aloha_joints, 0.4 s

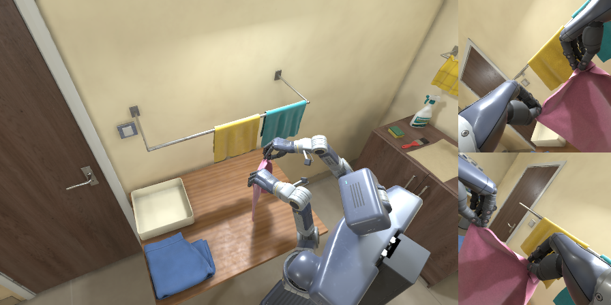R joints 47 71 -42 114 65 -71 18, 510 -117 1237, 47 36 -81, 68 44 59, 0, tips 16 38 125, 22 52 126, 4 53 126, -13 47 122, -28 49 110. L joints -67 60 20 121 -60 -92 -13, 451 30 1237, 58 6 -81, -81 4 -58, 0, tips 17 -45 123, 22 -52 126, 5 -52 125, -12 -47 121, -28 -49 109. Torso joints 598. Base. Camera 9 609 2159, 50 -48 -72, -69 -72 0
[-1.172, 1.055, 0.342, 2.108, -1.052, -1.611, -0.223, 0.00, 0.017, -0.045, 0.123, 0.022, -0.052, 0.126, 0.005, -0.052, 0.125, -0.012, -0.047, 0.121, -0.028, -0.049, 0.109, 0.819, 1.239, -0.733, 1.997, 1.141, -1.239, 0.311, 0.00, 0.016, 0.038, 0.125, 0.022, 0.052, 0.126, 0.004, 0.053, 0.126, -0.013, 0.047, 0.122, -0.028, 0.049, 0.110, 0.598, 0.000, 0.000, 0.000]

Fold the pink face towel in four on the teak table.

[-1.172, 1.055, 0.342, 2.108, -1.052, -1.611, -0.223, 0.00, 0.020, -0.077, 0.105, 0.019, -0.029, 0.115, 0.005, -0.042, 0.119, -0.012, -0.047, 0.121, -0.028, -0.049, 0.109, 0.820, 1.239, -0.733, 1.997, 1.142, -1.238, 0.310, 0.00, 0.020, 0.076, 0.104, 0.018, 0.027, 0.114, 0.005, 0.042, 0.120, -0.013, 0.047, 0.121, -0.028, 0.049, 0.110, 0.598, 0.000, 0.000, 0.000]
